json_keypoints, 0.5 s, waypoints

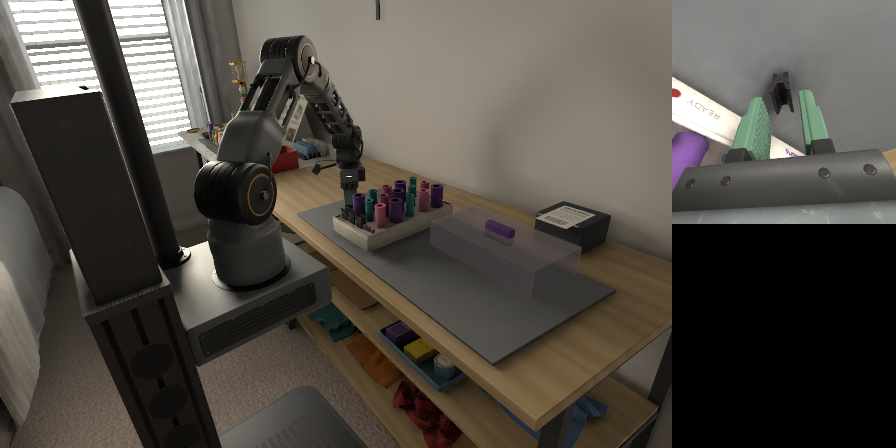R 493 235 57, 0 0 -100, 62 79 0, 30. Base. Camera -175 -673 510, 50 75 -43, 81 -59 -8
{"arm": {"points": [493.9, 234.4, 176.8, 478.0, 215.0, 56.8, 508.8, 254.1, 56.7]}, "base": [0.0, 0.0, 0.000]}

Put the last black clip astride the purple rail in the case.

{"arm": {"points": [494.5, 235.1, 146.8, 483.2, 221.7, 26.9, 503.5, 247.4, 26.6]}}
